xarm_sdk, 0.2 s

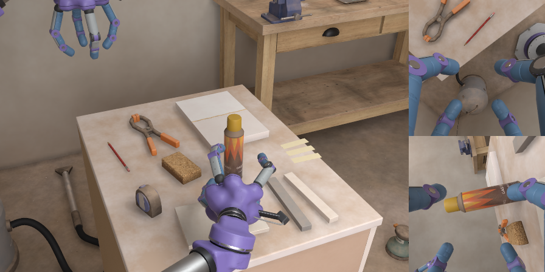R 740 -461 947, 88 47 -8, -43 71 -56, 119, tips 0 -70 179, 69 0 179, 0 69 179, -69 0 179. L 737 -2 1170, 0 0 -100, -45 -89 0, 75, tips 0 47 179, 47 0 179, 0 -47 179, -47 0 179. Camera -51 -923 1637, 69 48 -54, 57 -82 -1
right.set_servo_cartesian([740.5, -460.5, 947.0, -98.4, 55.5, -68.6])
right.set_gripper_position(518)
right.move_thumb(0.0, -69.5, 178.9)
right.move_index(69.2, 0.0, 179.1)
right.move_middle(0.0, 69.1, 179.1)
right.move_ring(-69.2, 0.0, 179.1)
left.set_servo_cartesian([737.4, -2.3, 1169.8, -179.9, 0.0, -27.0])
left.set_gripper_position(325)
left.move_thumb(0.0, 47.3, 179.2)
left.move_index(47.1, 0.0, 179.0)
left.move_middle(0.0, -47.1, 179.0)
left.move_ring(-47.1, 0.0, 179.0)

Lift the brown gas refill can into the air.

right.set_servo_cartesian([769.0, -432.8, 941.9, -97.6, 48.3, -69.0])
right.set_gripper_position(519)
right.move_thumb(0.0, -69.2, 179.1)
right.move_index(69.5, 0.0, 179.1)
right.move_middle(0.0, 69.5, 179.1)
right.move_ring(-69.5, 0.0, 179.2)
left.set_servo_cartesian([737.5, -2.2, 1169.7, -180.0, 0.0, -27.0])
left.set_gripper_position(327)
left.move_thumb(0.0, 47.6, 179.3)
left.move_index(47.2, 0.0, 179.3)
left.move_middle(0.0, -47.2, 179.3)
left.move_ring(-47.2, 0.0, 179.3)
